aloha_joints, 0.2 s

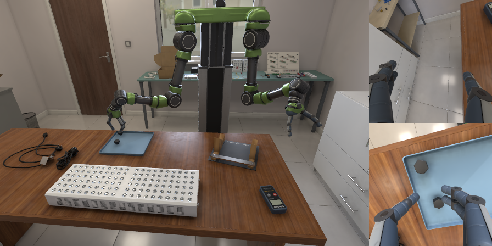R joints 65 10 98 -24 -77 -143, 255 -686 85, 0 1 -100, 22 98 1, 44, tips 0 -31 146, 12 29 147, -12 30 147. L joints 34 -3 125 37 -106 49, 491 399 183, 64 28 -72, -3 -92 -38, 126, tips 0 75 145, 12 -74 147, -12 -74 147. Torso joints 606. Base. Camera 1424 -205 704, -89 -2 -45, -1 100 -3
[0.596, -0.060, 2.189, 0.648, -1.848, 0.847, 1.00, 0.000, 0.075, 0.145, 0.012, -0.074, 0.147, -0.012, -0.074, 0.147, 1.126, 0.178, 1.718, -0.417, -1.337, -2.496, 0.35, 0.000, -0.031, 0.146, 0.012, 0.029, 0.147, -0.012, 0.030, 0.147, 0.606, 0.000, 0.000, 0.000]

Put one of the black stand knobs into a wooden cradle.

[0.597, -0.060, 2.188, 0.649, -1.848, 0.847, 1.00, 0.000, 0.075, 0.145, 0.012, -0.074, 0.147, -0.012, -0.074, 0.147, 1.087, 0.204, 1.723, -0.532, -1.459, -2.313, 0.54, 0.000, -0.046, 0.146, 0.012, 0.045, 0.147, -0.012, 0.045, 0.147, 0.606, 0.000, 0.000, 0.000]
